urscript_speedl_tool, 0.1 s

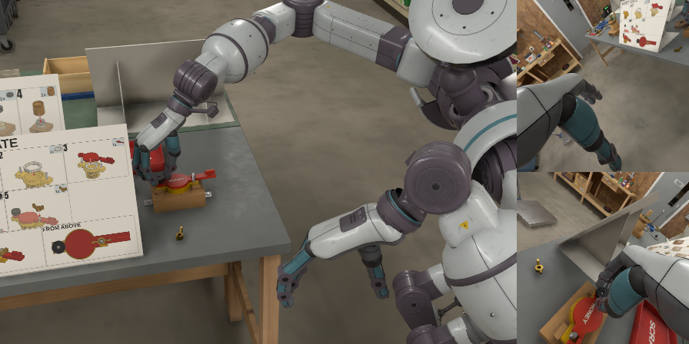R -243 842 1263, -2 100 -3, -87 -3 -48, 18, tips 20 38 153, 34 76 155, 9 77 154. L 120 660 676, 0 100 0, 100 0 1, 119, tips 21 14 152, 30 -130 154, 6 -130 154. Base. Camera 925, 0 55 83, 100 0 0

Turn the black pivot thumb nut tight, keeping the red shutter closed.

speedl(in_tool([0.000, 0.000, 0.000, 0.01, -0.06, 1.38]), a=5) # right
rq_move(247) # right
set_thumb([0.000, 0.000, 0.000]) # right
set_index([0.000, 0.000, 0.000]) # right
set_middle([0.000, 0.000, 0.000]) # right
speedl(in_tool([0.000, 0.000, 0.000, 0.00, 0.00, 0.00]), a=5) # left
rq_move(0) # left
set_thumb([0.000, 0.000, 0.000]) # left
set_index([0.000, 0.000, 0.000]) # left
set_middle([0.000, 0.000, 0.000]) # left
set_base([0.000, 0.000, 0.00])
